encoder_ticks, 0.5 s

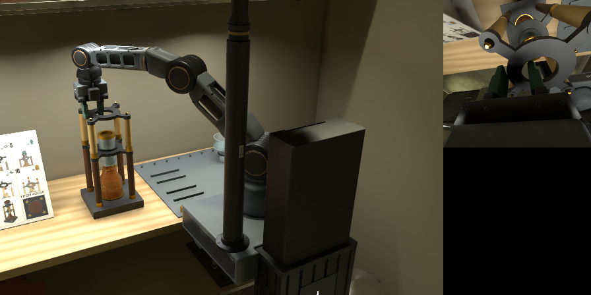R joints -36 41 52 0 87 38, 520 340 343, 0 0 -100, -3 -100 0, 37. Torso joints 588. Base. Camera -929 735 880, 78 -47 -41, -51 -86 2
1633,2518,2637,2049,3036,2480,37,588,0,0,2048

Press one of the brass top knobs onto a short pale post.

1634,2515,2622,2049,3055,2479,45,588,0,0,2048
